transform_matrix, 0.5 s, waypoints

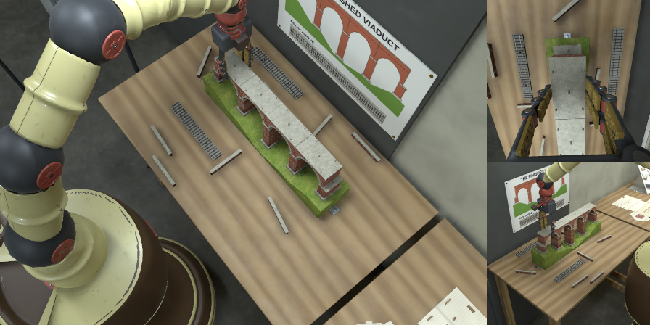R 642 174 205, 0 0 -100, 100 -1 0, 57. Base. Camera 223 -429 1298, 22 31 -93, 78 -63 -3
matrix: 0.008 1.000 0.001 0.642 1.000 -0.008 0.001 0.174 0.001 0.001 -1.000 0.205; gripper: 0.057
base: 0.000 0.000 0.000

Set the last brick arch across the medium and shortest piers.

matrix: 0.008 1.000 0.003 0.642 1.000 -0.008 0.000 0.174 0.000 0.003 -1.000 0.204; gripper: 0.068
